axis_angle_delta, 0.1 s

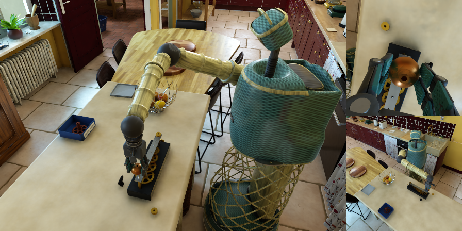R 707 323 187, 1 0 -100, 94 -34 1, 54. Base. Camera 615 1070 1037, -7 -79 -61, -100 9 0

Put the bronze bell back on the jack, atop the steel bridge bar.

position: -0.1 0.1 -0.9; gripper: 4.4
base: 0.0 0.0 0.0
